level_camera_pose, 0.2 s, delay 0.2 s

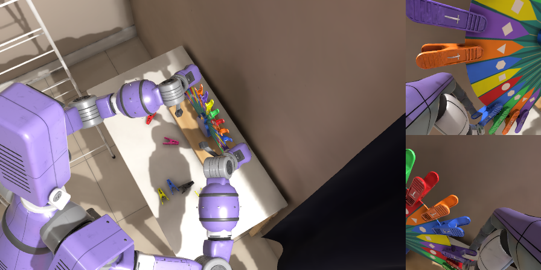R 131 1293 455, -12 97 20, 86 0 50, 7, tips 16 30 124, 16 60 126, 6 45 63, -10 43 55. L -37 1260 739, -33 77 55, -86 0 -51, 8, tips 16 -31 124, 16 -62 125, 6 -45 62, -11 -44 55. Base. Camera 1462, 2 93 38, 100 -3 0
R533823364488597520586500550007t500500500i500500500m500500500r500500500 L491815435467577555414500449008t500500500i500500500m500500500r500500500 B500500500

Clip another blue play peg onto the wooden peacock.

R533823363488597520586500550009t500499500i500501500m500500501r500499501 L491815435467577555414500449009t500501500i499498499m500500501r500501500
